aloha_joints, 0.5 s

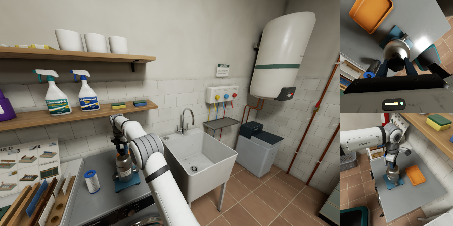R joints -24 45 53 0 82 -127, 683 274 239, 0 0 -100, -48 -88 0, 43. Torso joints 498. Camera 15 126 721, 91 -23 -34, -25 -97 0
[-0.416, 0.782, 0.925, 0.000, 1.434, -2.225, 0.39, 0.498]

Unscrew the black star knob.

[-0.422, 0.774, 0.937, 0.000, 1.431, -2.874, 0.31, 0.498]
